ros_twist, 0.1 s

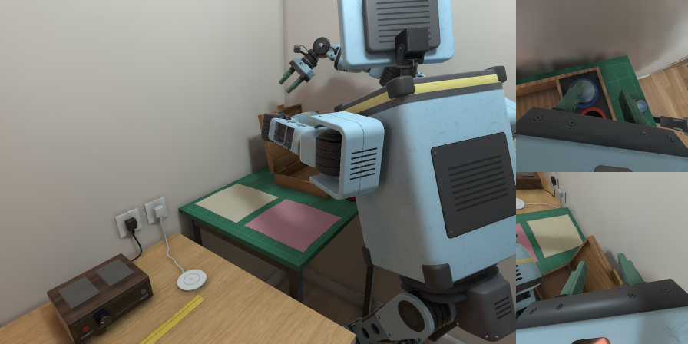R 654 85 1281, 32 67 -67, 86 9 50, 56. L 498 -153 955, -5 -65 -76, -100 3 4, 65. Base. Camera -519 671 1411, 87 -32 -37, -37 -93 -6

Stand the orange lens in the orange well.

right_twist: {linear: {x: 0.000, y: 0.000, z: 0.000}, angular: {x: 0.00, y: 0.00, z: 0.00}}
right_gripper: {position: 0.056}
left_twist: {linear: {x: -0.103, y: -0.003, z: -0.018}, angular: {x: 0.56, y: 0.18, z: 0.40}}
left_gripper: {position: 0.065}
cmd_vel: {linear: {x: 0.000, y: 0.000}, angular: {z: 0.00}}
